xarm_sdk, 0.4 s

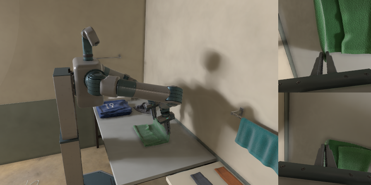R 617 -151 83, 22 0 -98, -98 -1 -22, 5. L 616 105 83, 22 1 -98, -98 -1 -22, 12. Base. Camera -50 -1231 900, 33 87 -36, 94 -35 2
right.set_servo_cartesian([617.0, -151.1, 83.2, -167.6, -0.3, -89.5])
right.set_gripper_position(35)
left.set_servo_cartesian([616.3, 105.3, 82.9, -167.5, 0.6, -89.5])
left.set_gripper_position(79)
base.move(0.0, 0.0, 0.0)

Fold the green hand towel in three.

right.set_servo_cartesian([550.6, -151.4, 97.4, -154.3, -0.1, -89.5])
right.set_gripper_position(26)
left.set_servo_cartesian([550.0, 104.1, 98.1, -155.0, 0.2, -89.4])
left.set_gripper_position(42)
base.move(-0.1, 0.0, 0.0)
